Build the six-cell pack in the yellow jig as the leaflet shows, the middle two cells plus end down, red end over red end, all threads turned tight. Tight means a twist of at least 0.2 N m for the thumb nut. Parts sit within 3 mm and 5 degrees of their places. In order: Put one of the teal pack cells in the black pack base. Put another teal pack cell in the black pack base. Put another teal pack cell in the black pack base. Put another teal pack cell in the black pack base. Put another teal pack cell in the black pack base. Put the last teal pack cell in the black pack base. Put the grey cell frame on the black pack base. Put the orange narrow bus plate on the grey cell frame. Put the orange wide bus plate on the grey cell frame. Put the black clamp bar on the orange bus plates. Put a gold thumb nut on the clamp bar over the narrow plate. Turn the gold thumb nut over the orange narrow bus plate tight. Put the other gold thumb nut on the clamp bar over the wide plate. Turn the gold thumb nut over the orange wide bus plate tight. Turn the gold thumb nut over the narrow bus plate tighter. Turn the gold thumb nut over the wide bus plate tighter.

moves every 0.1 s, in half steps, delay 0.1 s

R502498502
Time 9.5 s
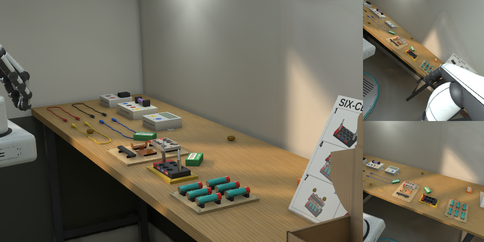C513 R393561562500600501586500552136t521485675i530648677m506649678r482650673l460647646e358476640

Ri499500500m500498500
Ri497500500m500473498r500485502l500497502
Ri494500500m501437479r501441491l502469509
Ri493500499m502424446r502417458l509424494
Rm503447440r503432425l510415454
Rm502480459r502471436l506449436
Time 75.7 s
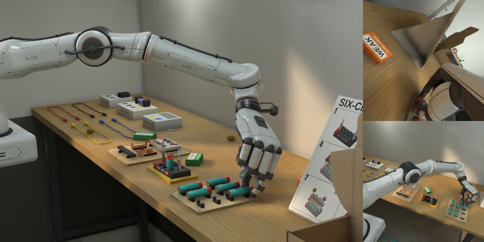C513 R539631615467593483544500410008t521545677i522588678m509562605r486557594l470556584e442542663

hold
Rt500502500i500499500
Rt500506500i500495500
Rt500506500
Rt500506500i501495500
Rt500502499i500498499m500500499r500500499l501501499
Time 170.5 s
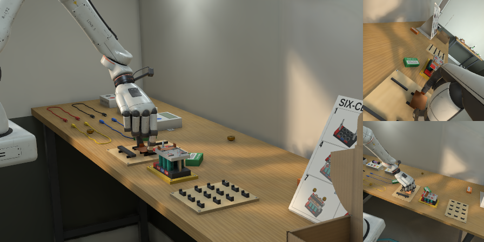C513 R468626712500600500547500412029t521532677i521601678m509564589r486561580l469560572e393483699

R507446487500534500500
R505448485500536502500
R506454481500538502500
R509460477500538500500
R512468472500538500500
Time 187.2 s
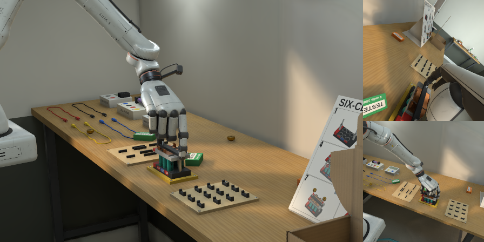C513 R489618668497600499545500411080t522497677i521633678m509564589r485561579l469559573e398482681

Rt500503500i500497500
Rt500499500i500501500l500500501
Rt500499500i500501500l500500501
Rt500498500i500502500l501500500
Rt500498500i500502500l501500500
Rt500497500i500503500
Ri500504500m500499506r500498505l501498503
Rm500499508l500499505
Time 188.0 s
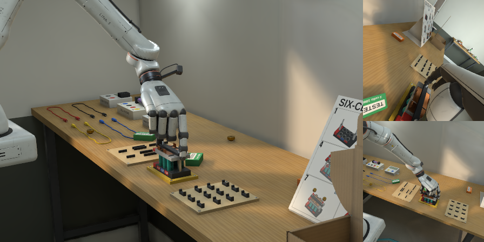C513 R489618668497600499545500411087t521493677i521639678m509564590r485561580l469559573e398482681

Ri500502500m500500508r501496506l500499504
Rt500499500m500500508r500499507l501498507
Rm500499507r500499506
R498496500t500497500i500502500m500499505r500501505
R498490500t500493498i500507498m500499503r500500503l501500502
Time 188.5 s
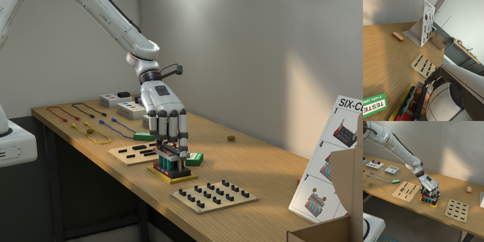C513 R489618668497600499545500411090t521491677i521642678m509562603r486557590l469556582e398482681

R498480500r500500503l501500502
R498464500t500497499
R498454500
R498456500
R500466500
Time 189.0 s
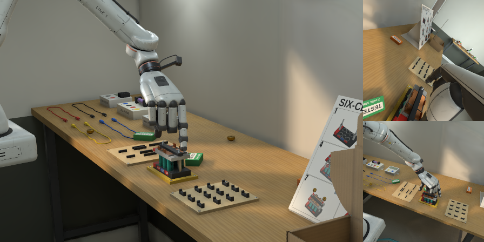C513 R489610668497600499545500411099t521485675i521648676m509562605r486557594l470555585e394480680

R500482500
hold
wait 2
Ri501500500m500500502
R498498500i505500500m499502519
Ri509500501m498522550
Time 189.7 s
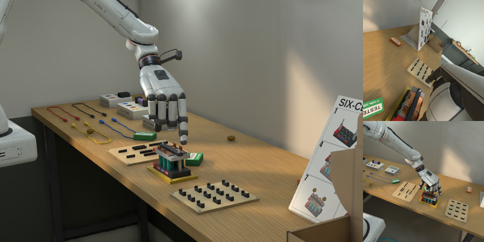C513 R489607668497600499545500411099t521485675i521648676m509562606r486557594l470555585e392478679

Ri509501501m499565565
Ri507500501m501580547
Rm502560517
Rm501528501
hold
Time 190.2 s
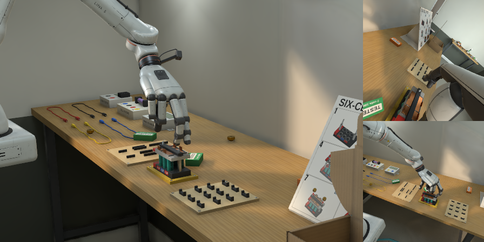C513 R489607668497600499545500411136t521485675i533648677m508641678r486557594l470555585e392478679

hold
hold
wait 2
R489498514t500509501i500493501m500496500
R479498532t500515501i500488501m500490500
R466498554t500515501i500487500m500488500
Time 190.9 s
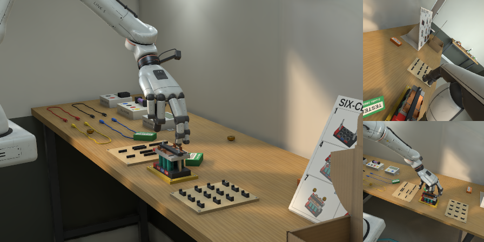C513 R488607670497600499545500411133t522490676i533643678m509647678r486557594l470555585e391478680

R457500571t500513500i500489500m500488500
R448500583t500513500i500488500m500488500
R445500587502500500500t500514500i500488500m500488500
R444500592t500514500i500488500m500488500
R444498592t500511500i500488500m500488500
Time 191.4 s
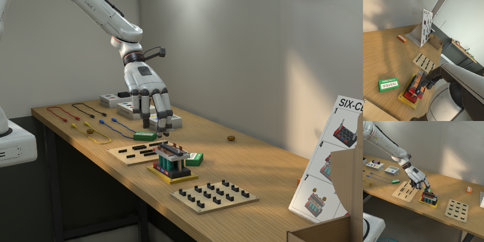C513 R475607691498600498545499411089t522513677i533622678m508626678r486557594l470555585e386477685

R444500592t500510500i500488500m500488500
R442500592t500508500i500488500m500488500
R442500592t500508500i500488500m501488500
R444500590504502501500t500508500i500488500m501488500
R444500590t500509500i500494500m500488500
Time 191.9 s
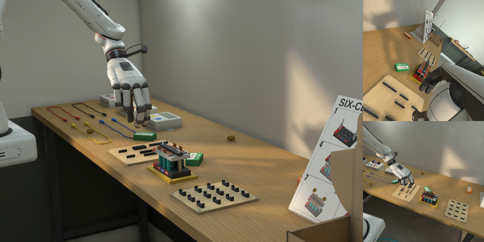C513 R460607716499600498545499411055t522528677i533602678m509606678r486557594l470555585e381477693

R444500592t500509500i500495500m500495500
R444500592t500503500i500497500m500495500
R444500592t500503500m500497500
R444500590i500498500r500500499
R444500592t500501500i500499500r500500501
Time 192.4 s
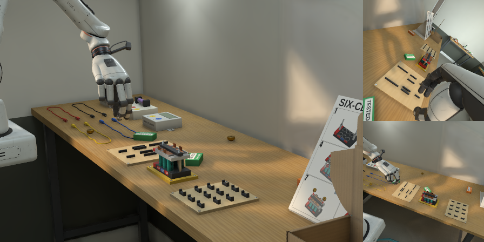C513 R446607741499600498544499410037t522537677i533595678m509596678r486557594l470555585e378479702

R444500592504500501500t500503499i500498499m500498499r500500499
R444498592t500501500i501500500m500499500r500500501
R444498590
R444500590
R444502590502502500500t500499500
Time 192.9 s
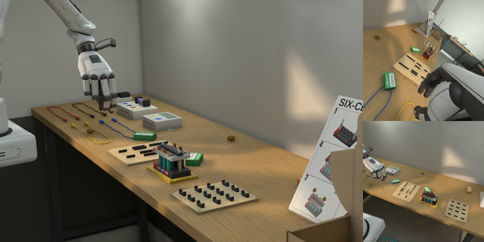C513 R431607766500600499544499410034t522539677i534594678m509594678r486557594l470555585e376484715

R446508591
R449526585
R454546574
R463562560
R473568543504500501500
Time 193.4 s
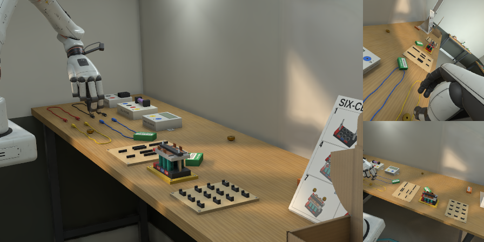C513 R417614788501600498543498410035t521538677i534594678m509594678r486557594l470555585e373495731

R484556527
R490536516
R496516507
hold
R500498498
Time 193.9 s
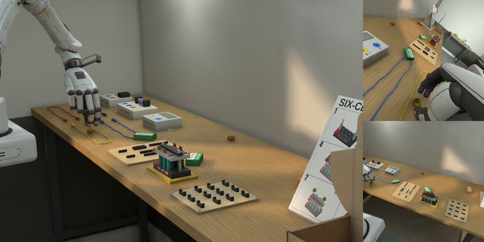C513 R414626794501600499543499410035t521538677i534594678m509594678r486557594l470555585e372504739

hold
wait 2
R501498496
hold
R499496496
hold
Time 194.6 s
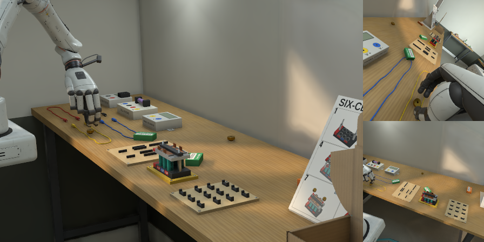C513 R414626794500600500543500410035t521538677i534594678m509594678r486557594l470555585e373503739

hold
R500498498
R499504496
R497516493
R498524491
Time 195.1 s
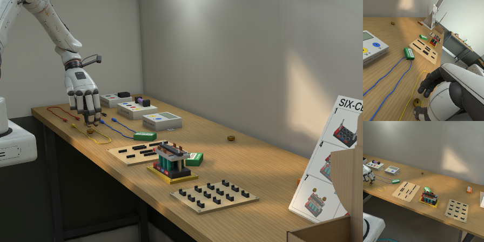C513 R414626794500600500543500410035t521538677i534594678m509594678r486557594l470555585e373503739

R497526493
R497524493
R497522495
R498514498
hold
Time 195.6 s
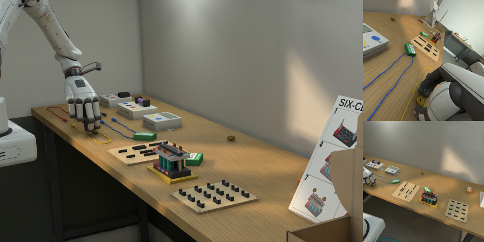C513 R413633793500600500543500410035t521538676i534594678m509594678r486557594l470555585e373506741

Rt500502500i500497500m500497500r500500499
Rt500505500i500495500m500495500
R500502498m500496500
R500502498t500502500i499498500m500499500
Rt500506499i499496499m500497499r500500497l500500498
Rt501511497i499493498m500495498r500500496l501500496
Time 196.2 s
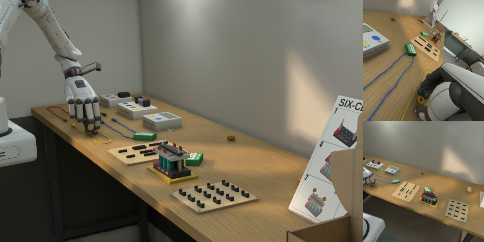C513 R414633793501600500543500410027t521542677i534591678m509590678r486557594l470555585e373506741

Rt501511497m500494498r500500496
Rt501508498i499495499r500500496l501501496
Rr500500496l501501496
Rr500501496
Rt501508498i499495499m499497499r500501496l500501497
